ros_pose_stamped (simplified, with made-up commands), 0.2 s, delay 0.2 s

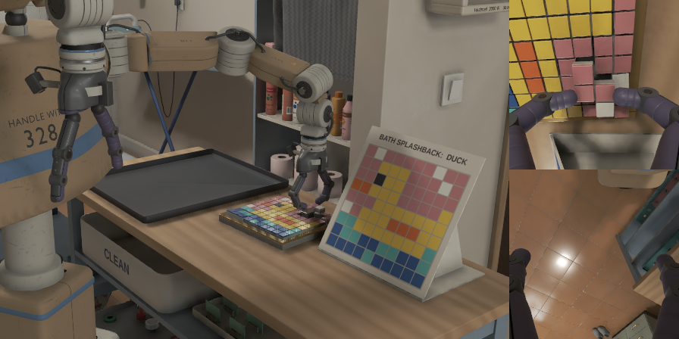R 337 -269 357, 0 0 -100, 0 100 0, 126, tips 0 -74 146, 0 74 147. L 439 492 49, 0 0 -100, 48 88 0, 32, tips 0 26 130, 0 -23 131. Base. Camera 892 -1087 688, -34 89 -32, 93 36 1
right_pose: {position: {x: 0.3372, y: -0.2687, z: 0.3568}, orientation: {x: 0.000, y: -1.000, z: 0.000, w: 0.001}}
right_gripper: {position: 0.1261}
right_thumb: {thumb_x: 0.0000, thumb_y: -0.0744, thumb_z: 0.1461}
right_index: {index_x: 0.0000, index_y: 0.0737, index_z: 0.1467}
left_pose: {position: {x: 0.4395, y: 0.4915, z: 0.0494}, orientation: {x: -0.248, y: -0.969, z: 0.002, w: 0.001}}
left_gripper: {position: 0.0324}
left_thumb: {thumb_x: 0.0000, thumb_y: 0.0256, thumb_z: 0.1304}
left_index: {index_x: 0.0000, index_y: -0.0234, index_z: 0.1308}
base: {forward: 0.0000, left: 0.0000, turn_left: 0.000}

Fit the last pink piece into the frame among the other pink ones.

right_pose: {position: {x: 0.3360, y: -0.2684, z: 0.3573}, orientation: {x: 0.000, y: -1.000, z: 0.000, w: 0.001}}
right_index: {index_x: 0.0000, index_y: 0.0736, index_z: 0.1468}
left_pose: {position: {x: 0.4408, y: 0.4919, z: 0.0398}, orientation: {x: -0.235, y: -0.972, z: 0.000, w: -0.003}}
left_gripper: {position: 0.0179}
left_thumb: {thumb_x: 0.0000, thumb_y: 0.0201, thumb_z: 0.1282}
left_index: {index_x: 0.0000, index_y: -0.0152, index_z: 0.1281}
base: {forward: 0.0001, left: 0.0000, turn_left: 0.000}
